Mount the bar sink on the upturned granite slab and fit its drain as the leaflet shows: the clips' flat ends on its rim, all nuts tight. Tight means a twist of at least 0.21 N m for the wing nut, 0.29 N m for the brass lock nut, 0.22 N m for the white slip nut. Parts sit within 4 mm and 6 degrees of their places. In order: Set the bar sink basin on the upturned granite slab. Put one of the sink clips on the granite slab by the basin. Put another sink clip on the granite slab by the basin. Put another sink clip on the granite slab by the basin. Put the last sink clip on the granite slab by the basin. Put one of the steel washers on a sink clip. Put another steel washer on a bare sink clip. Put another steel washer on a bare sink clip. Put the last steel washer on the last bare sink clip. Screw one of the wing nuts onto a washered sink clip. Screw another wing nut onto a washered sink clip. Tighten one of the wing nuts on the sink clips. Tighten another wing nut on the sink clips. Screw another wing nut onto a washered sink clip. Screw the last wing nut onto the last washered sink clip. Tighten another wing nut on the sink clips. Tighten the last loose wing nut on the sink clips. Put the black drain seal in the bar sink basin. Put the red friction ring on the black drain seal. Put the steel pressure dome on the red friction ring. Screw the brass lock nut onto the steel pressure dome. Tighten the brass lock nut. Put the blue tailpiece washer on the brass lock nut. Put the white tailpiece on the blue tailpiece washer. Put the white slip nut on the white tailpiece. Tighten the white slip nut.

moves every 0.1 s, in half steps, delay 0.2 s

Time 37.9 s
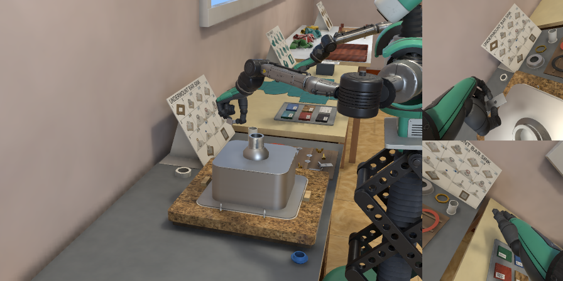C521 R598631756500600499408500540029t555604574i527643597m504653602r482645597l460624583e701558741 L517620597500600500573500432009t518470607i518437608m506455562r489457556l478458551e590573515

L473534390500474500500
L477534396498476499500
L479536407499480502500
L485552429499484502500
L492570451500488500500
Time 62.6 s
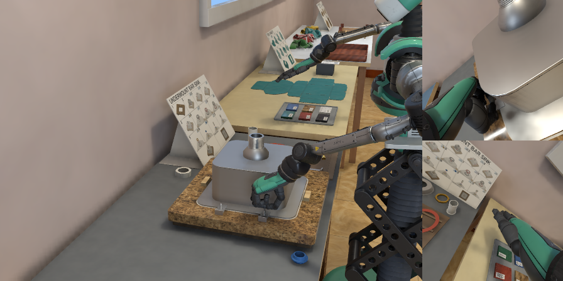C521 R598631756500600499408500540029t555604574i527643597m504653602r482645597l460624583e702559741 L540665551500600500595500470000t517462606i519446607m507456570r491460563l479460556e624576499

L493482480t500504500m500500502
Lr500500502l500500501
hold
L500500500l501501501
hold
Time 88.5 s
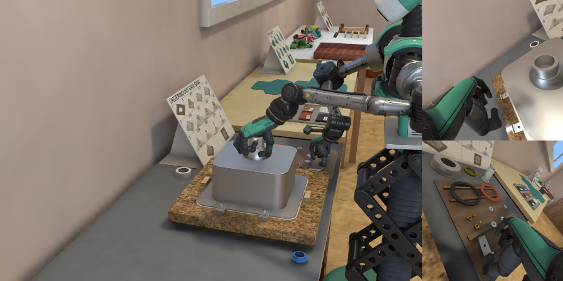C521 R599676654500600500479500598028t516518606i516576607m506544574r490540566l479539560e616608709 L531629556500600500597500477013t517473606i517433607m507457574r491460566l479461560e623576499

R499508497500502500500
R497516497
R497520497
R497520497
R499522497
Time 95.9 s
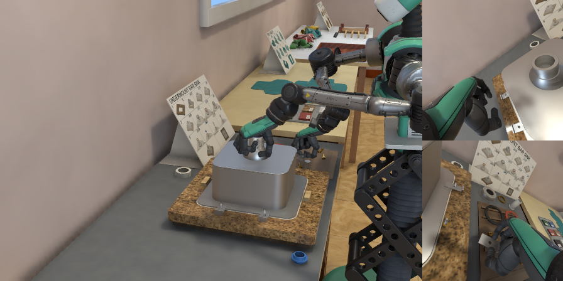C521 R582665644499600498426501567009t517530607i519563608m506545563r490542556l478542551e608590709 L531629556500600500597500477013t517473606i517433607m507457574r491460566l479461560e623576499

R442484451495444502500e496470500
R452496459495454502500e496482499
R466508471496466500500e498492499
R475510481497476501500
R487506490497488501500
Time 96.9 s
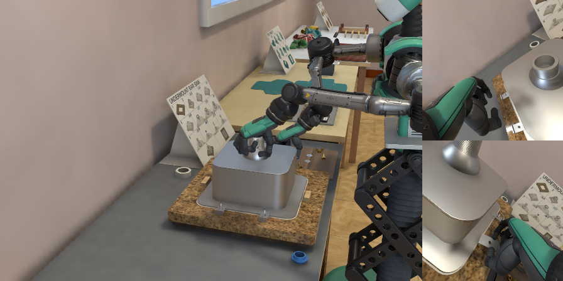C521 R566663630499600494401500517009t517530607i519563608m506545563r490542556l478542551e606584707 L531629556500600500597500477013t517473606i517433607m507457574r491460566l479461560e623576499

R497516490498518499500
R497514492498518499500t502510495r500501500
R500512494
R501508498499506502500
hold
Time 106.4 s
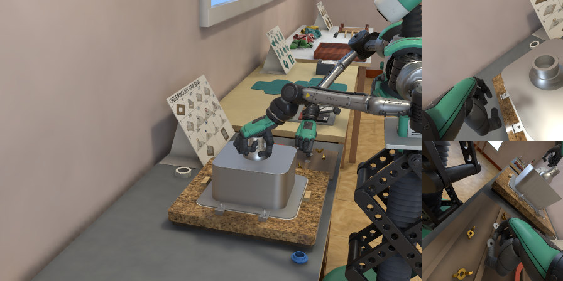C521 R598681687499600501469500405007t518531606i518562608m506544567r490540560l479539554e659583748 L531629556500600500597500477013t517473606i517433607m507457574r491460566l479461560e623576499

R500476500m500500497l500501498
hold
Rm500501498r499501499l500501499
R500498500
hold
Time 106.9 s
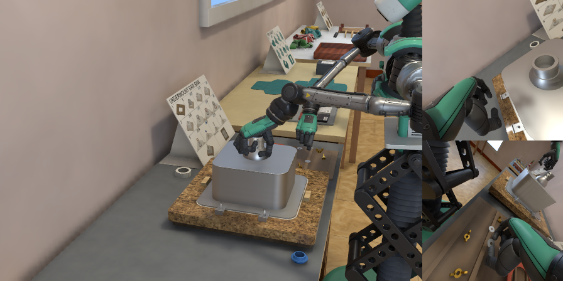C521 R598675687499600501469501405007t518531606i518562608m506544563r490541557l478541552e662581748 L531629556500600500597500477013t517473606i517433607m507457574r491460566l479461560e623576499

Rr500502499
R500500500
R496500499500502500500
R482496486500510500500
R466492473500522500500
R445486459500534500500
R430484448500544500500e441502485
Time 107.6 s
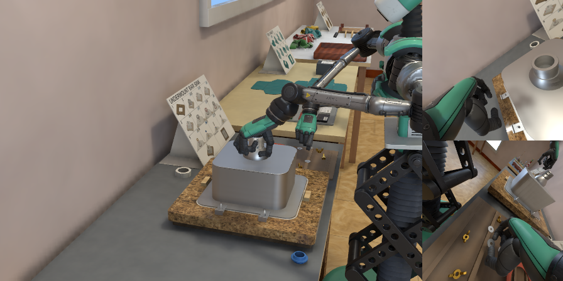C521 R596675685499600501465500406008t518531606i518562608m506545563r490543556l478542551e659581748 L531629556500600500597500477013t517473606i517433607m507457574r491460566l479461560e623576499

R421482440500550500500e440514482
R418482437500552500500e441530476
R416480436499554502500
R412478434499556502500
R410480434499558502500
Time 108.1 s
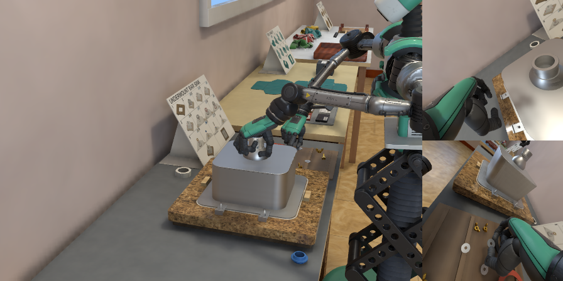C521 R578671672501600501432501427008t518531606i518562608m506545563r490543556l478542551e644585743 L531629556500600500597500477013t517473606i517433607m507457574r491460566l479461560e622576499

R410480434499556502500
R411480436501556503500
R411478436501556503500e418530424
R412480434501556503500e417524413
R414480435502556501500e422520404
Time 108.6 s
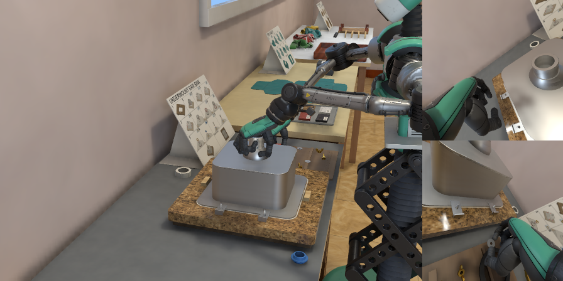C521 R556666655501600500406501466008t518531606i518562608m506545563r490543556l478542551e625595728 L531629556500600500597500477013t517473606i517433607m507457574r491460566l479461560e622576499

R425488444500548500500e436520407
R439496454500540500500e451514418
R456508469502528501500
R471510480502520501500
R486510492
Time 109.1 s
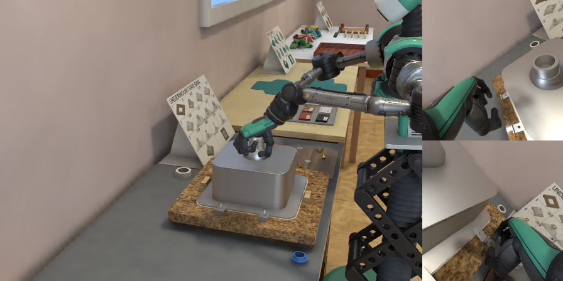C521 R537663641501600499400501506008t518531606i518562608m506545563r490543556l478542551e611599708 L531629556500600500597500477013t517473606i517433607m507457574r491460566l479461560e622576499

R495504496501504503500
hold
hold
hold
hold
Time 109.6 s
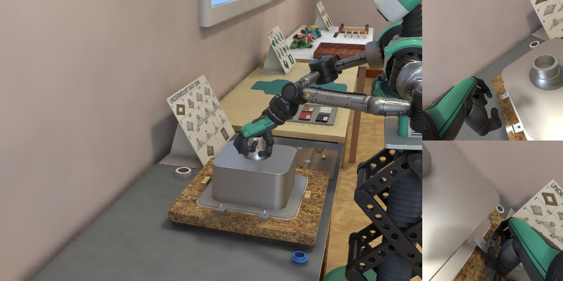C521 R534665639500600500401500513008t518531606i518562608m506545563r490543556l478542551e609600704 L531629556500600500597500477013t517473606i517433607m507457574r491460566l479461560e623576499

R499502497
R498506495
R497508490
R497508490
R497506492
R498504499
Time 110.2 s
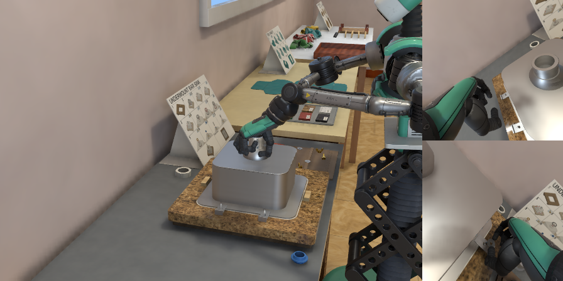C521 R534666638500600500401500512008t518531606i518562608m506545563r490543556l478542551e609601703 L531629556500600500597500477013t517473606i517433607m507457574r491460566l479461560e623576499

R500502500
Ri502491496
hold
hold
hold
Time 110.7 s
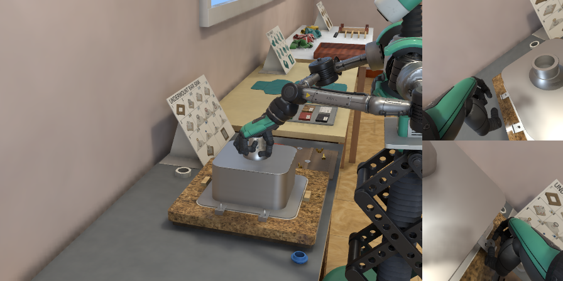C521 R534667637500600500401500513008t518531606i518562608m506545563r490543556l478542551e609601702 L531629556500600500597500477013t517473606i517433607m507457574r491460566l479461560e623576499

R498500499498498499500
R498504499
R500506500
R502506501
R500506500
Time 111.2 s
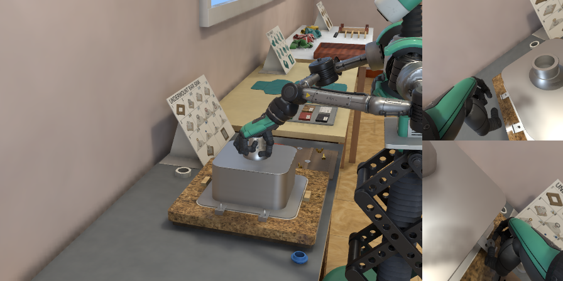C521 R533668637500600499401500512008t518531607i518562608m506545563r490543556l478542551e609601702 L531629556500600500597500477013t517473606i517433607m507457574r491460566l479461560e623576499

hold
hold
hold
R500504500
R500510500
R500514500
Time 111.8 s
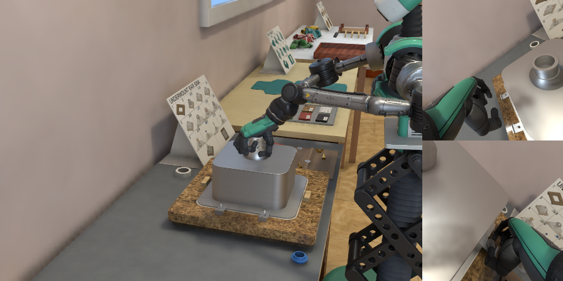C521 R533669637500600499401500512008t518531607i518562608m506545563r490543556l478542551e609602702 L531629556500600500597500477013t517473606i517433607m507457574r491460566l479461560e623576499

R500512500
R500510500
R500508500t500505498i501493497
Rt500502499i500498499
Rt500499500i500501500
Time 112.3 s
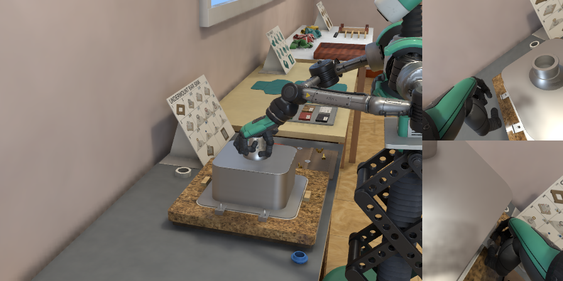C521 R533672637500600499401500512008t518531607i518562608m506545563r490543556l478542551e609603701 L531629556500600500597500477013t517473606i517433607m507457574r491460566l479461560e623576499

Rt500498500i500502500
Rt500497500i500503500
Rt500497500i500503500
Ri500504500m500500502r500499501l500499501
Ri499503500m500499506r500499502l500499504
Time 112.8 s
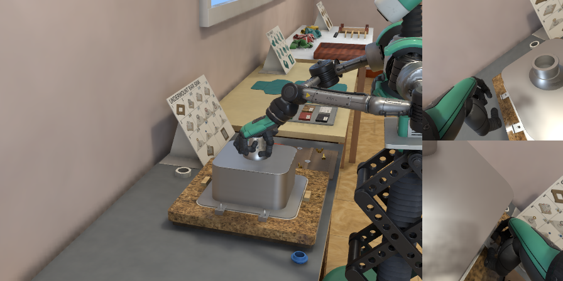C521 R533672637500600499401500512012t517528607i518565608m506545563r490543556l478542551e609603701 L531629556500600500597500477013t517473606i517433607m507457574r491460566l479461560e623576499

Ri499501500r500498506l500499503
R500496500m500500506r500499504l501499506
R500492500m500500506r500499507l501499504
R500486500l501499504
R500482500m500500503r500499503
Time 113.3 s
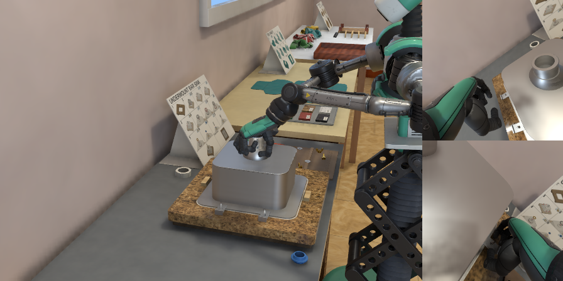C521 R533671637500600499401500512014t517527607i517567608m506544571r490541562l479539557e609603701 L531629556500600500597500477013t517473606i517433607m507457574r491460566l479461560e623576499

R500474500r500500501
R502466501r500500501
R502458505e495476513
R503456510
R501468507
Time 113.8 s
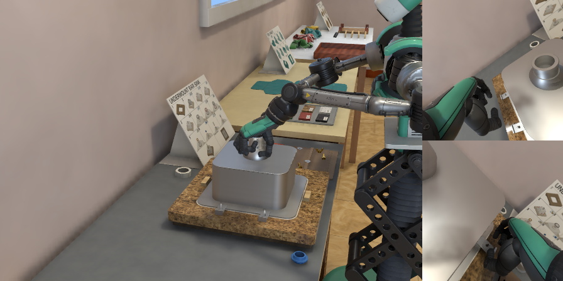C521 R533665637500600499401500512014t517527607i517567608m506544574r490540566l479539559e609600703 L531629556500600500597500477013t517473606i517433607m507457574r491460566l479461560e623576499

hold
hold
hold
R515502517500498500500
R530506538500496500500
R548512562500494500500
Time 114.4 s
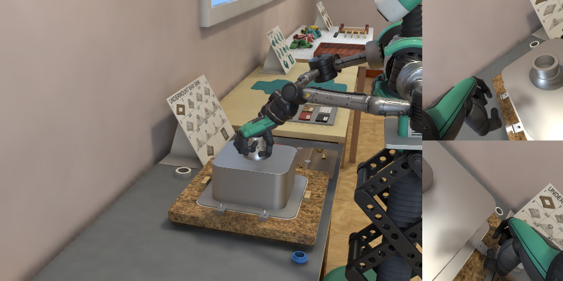C521 R534661638500600499401500512014t517527607i517567608m506544574r490540566l479539559e609598706 L531629556500600500597500477013t517473606i517433607m507457574r491460566l479461560e623576499

R558514575500490500500e550496580
R567516585500490500500e562490587
R569516586501488498500
R570516589501488498500
R572518589501488498500
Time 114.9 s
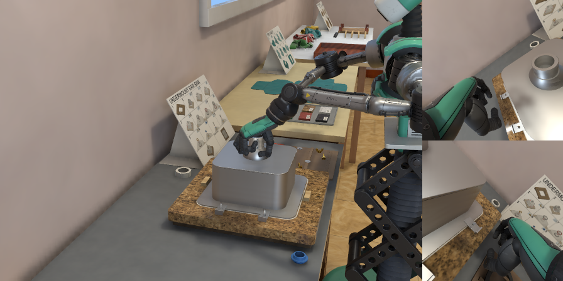C521 R547664655499600499400499505014t517527607i517567608m506544574r490540566l479539559e623597725 L531629556500600500597500477013t517473606i517433607m507457574r491460566l479461560e623576499

R573518592500490500500e591480569
R571518591500490500500
R569516590500488500500
R572518589499488497500
R572518589501488498500
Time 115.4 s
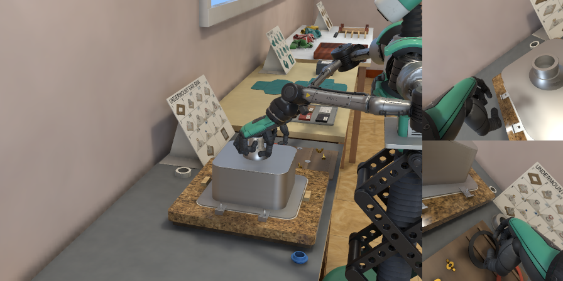C521 R565668678499600500400499495014t517527607i517567608m506544574r490540566l479539559e646593742 L531629556500600500597500477013t517473606i517433607m507457574r491460566l479461560e623576499

R572518589500490500500
R572516589500490500500
R570516589498490499500
R561518578500490500500
R551522566500492500500
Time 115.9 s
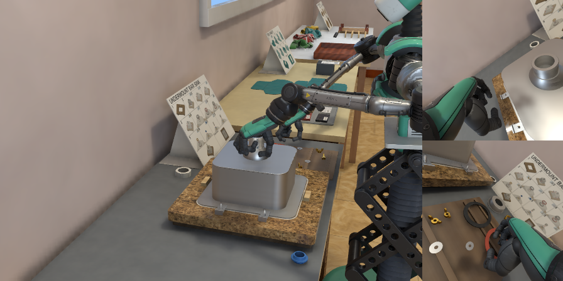C521 R583672700500600500401500485014t517527607i517567608m506544574r490540566l479539559e672585748 L531629556500600500597500477013t517473606i517433607m507457574r491460566l479461560e623576499

R536522545501494498500
R524520531
R511512515500498500500
hold
hold
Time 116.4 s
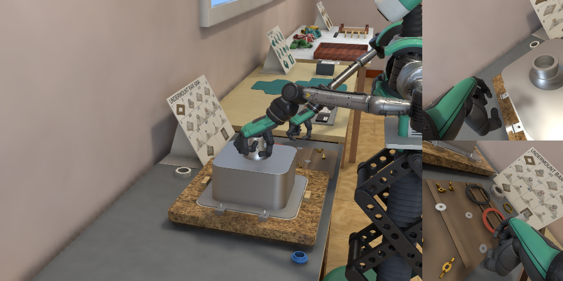C521 R593677713500600500402500480014t517527607i517567608m506544574r490540566l479539559e681582748 L531629556500600500597500477013t517473606i517433607m507457574r491460566l479461560e622576499

R500512494
R500526489
R500536489
R500536496
R500530500
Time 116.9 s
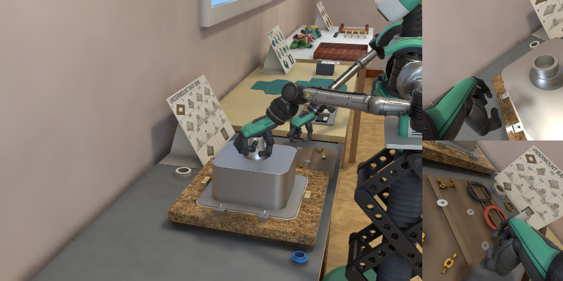C521 R593681712500600500402500479014t517527607i517567608m506544574r490540566l479539559e679584748 L531629556500600500597500477013t517473606i517433607m507457574r491460566l479461560e623576499

R501520503
R500510500500498500500
hold
hold
hold
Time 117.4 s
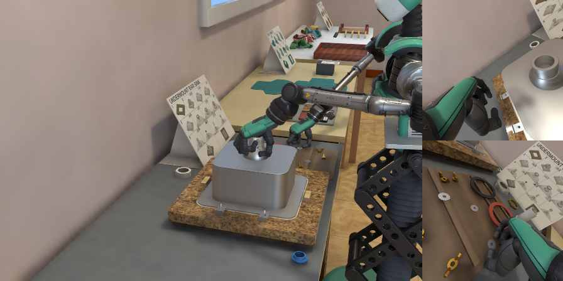C521 R593686711499600500402499479013t517527606i517566607m506544574r490540566l479539559e677586748 L531629556500600500597500477013t517473606i517433607m507457574r491460566l479461560e622576499

R503502499
R503500499t500503500i500498500
Rt500505500i500496500
R502500501i500495500
Ri500496500
hold
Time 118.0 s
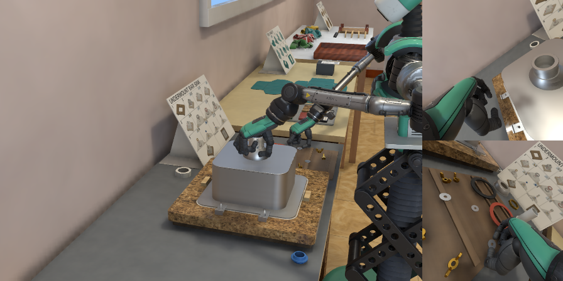C521 R593686711500600500402500479008t517531606i518563607m506544574r490540566l479539559e677586748 L531629556500600500597500477013t517473606i517433607m507457574r491460566l479461560e622576499

Rt500500499i500498499r500500499
Rt501503498i501495498m500500497r500500497l500500498
Rt501506497i501493497l501500497
Rm500500497r500500497
R500498500t501508497i502492497m500500497r500500497l501501497
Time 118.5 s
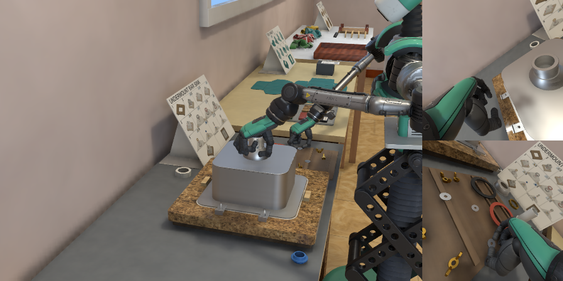C521 R593686711500600500402500479007t517531606i518562607m506544572r490540564l479539558e677586748 L531629556500600500597500477013t517473606i517433607m507457574r491460566l479461560e622576499

R500494500m500500497r500500497
R500488500m500500497r500500497l500500498
R500480500m500500497r500500497l500500498
R501472498
R501466498m500500497r500501498l500501498
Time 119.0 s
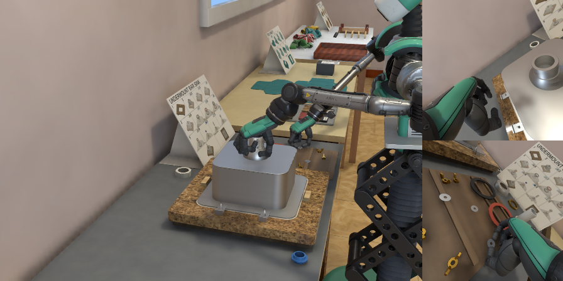C521 R593684711500600500402500479007t517531607i519561608m506544567r490540559l479540554e678585748 L531629556500600500597500477013t517473606i517433607m507457574r491460566l479461560e623576499

R500470500
R500476500
Ri500492496m500501498r499501499l500501499
hold
R500500500
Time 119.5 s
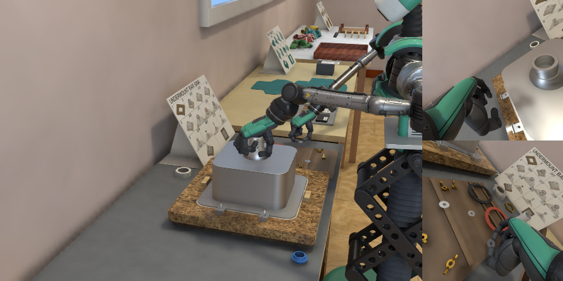C521 R593677711500600500402500479007t517531607i519561608m506544564r490541557l479541552e681583748 L531629556500600500597500477013t517473606i517433607m507457574r491460566l479461560e623576499

Rr500501499
hold
R496498488500502500500
R489492468500504500500e478502502
R479488440500508500500
R471482417500510500500
R468482399501512498500
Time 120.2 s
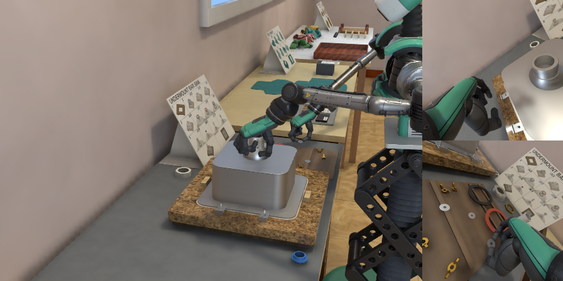C521 R592676707500600500402500480007t517531607i518561608m506545563r490542556l478541551e677583749 L531629556500600500597500477013t517473606i517433607m507457574r491460566l479461560e622576499

R464478391500512500500
R461478387500512500500
R462478386500514500500
R462478386500514500500e391542460
R464478386500514500500e389538449
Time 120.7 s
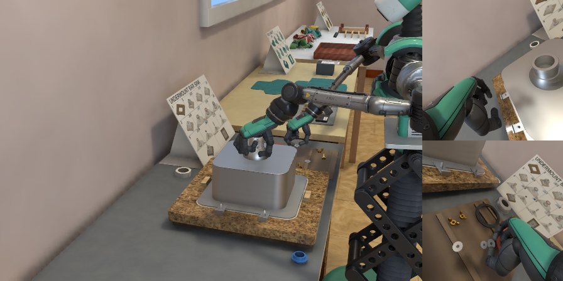C521 R583672682500600499400500491007t518531607i518561608m506545563r490542556l478541551e656594745 L531629556500600500597500477013t517473606i517433607m507457574r491460566l479461560e623576499

R461476387502512501500e390538436
R462478386500512500500e395540423
R462478386500512500500e401536415
R462478386500514500500e409530405
R466482396502512501500e423524407
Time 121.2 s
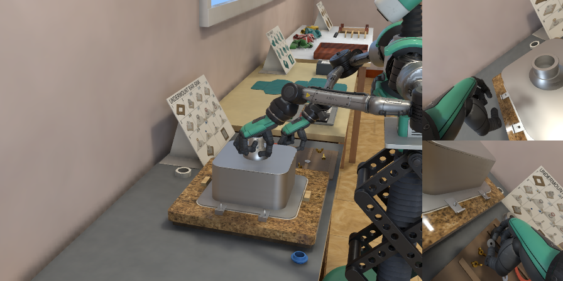C521 R574666653500600499400500503007t518531607i518561608m506545563r490542556l478541551e630603729 L531629556500600500597500477013t517473606i517433607m507457574r491460566l479461560e622576499

R473490412500510500500e441520416
R480502436500508500500e462516435
R486508455
R491508475499502502500
hold
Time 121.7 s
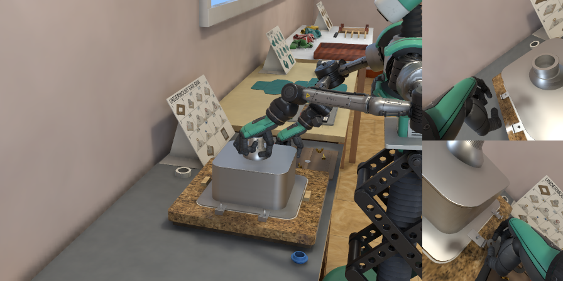C521 R566664631501600500401501512007t518531607i518561608m506545563r490542556l478541551e616608710 L531629556500600500597500477013t517473606i517433607m507457574r491460566l479461560e623576499

hold
hold
R497502497
R495504491
R494506489
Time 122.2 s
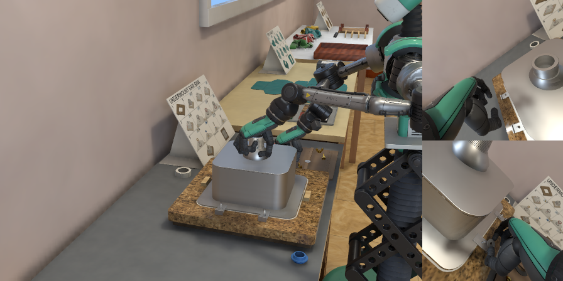C521 R565665629500600499401500512007t518531607i518561608m506545563r490542556l478541551e616609708 L531629556500600500597500477013t517473606i517433607m507457574r491460566l479461560e623576499

R494504489
R496504494
R499504497
hold
hold
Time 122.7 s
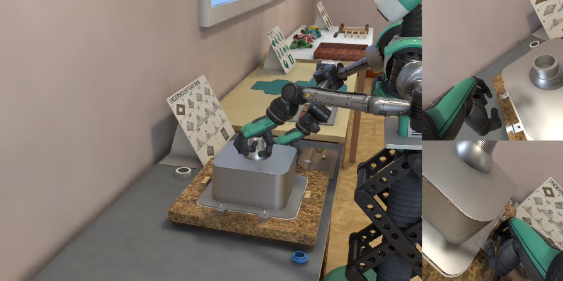C521 R564666627500600499401500512007t518531607i518561608m506545563r490542556l478541551e615609706 L531629556500600500597500477013t517473606i517433607m507457574r491460566l479461560e622576499

R500500500
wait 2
R502502501502502501500
R502504501
R502506501
R500506500
R500506500
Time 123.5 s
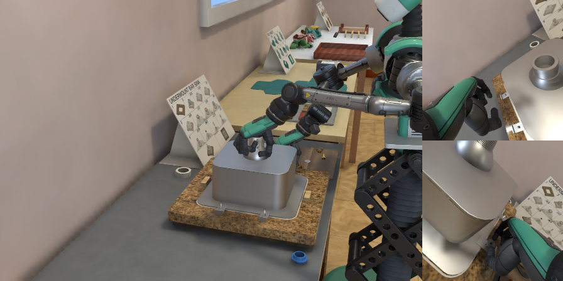C521 R564667627500600500401500513007t518531607i518561608m506545563r490542556l478541551e615610705 L531629556500600500597500477013t517473606i517433607m507457574r491460566l479461560e623576499

R500506500
hold
hold
hold
R500504500
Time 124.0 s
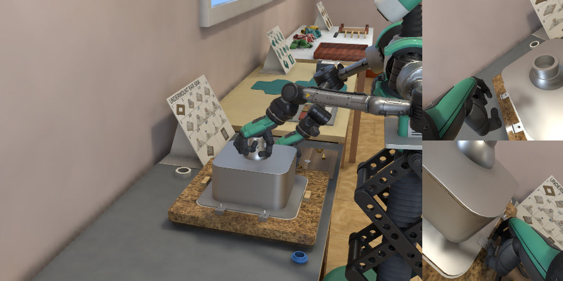C521 R564669627500600500401500513007t518531607i518561608m506545563r490542556l478541551e615610705 L531629556500600500597500477013t517473606i517433607m507457574r491460566l479461560e623576499

R500510500
R500514500
R500512500
R500510500
R500508500t500506497i501494497
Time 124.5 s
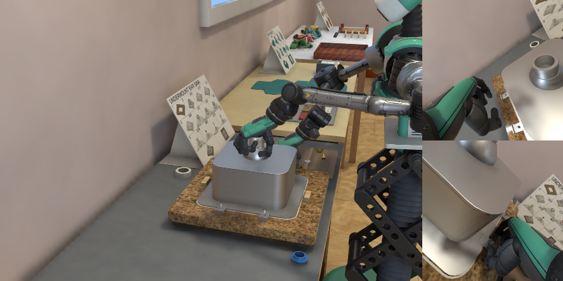C521 R564671627500600500401500513007t518531607i518561608m506545563r490542556l478541551e616611705 L531629556500600500597500477013t517473606i517433607m507457574r491460566l479461560e623576499

Rt500502499i500498499
Rt500499500i500501500
Rt500498500
Rt500497500i500502500
Rt500497500i499503500
Rt500496500i499505500
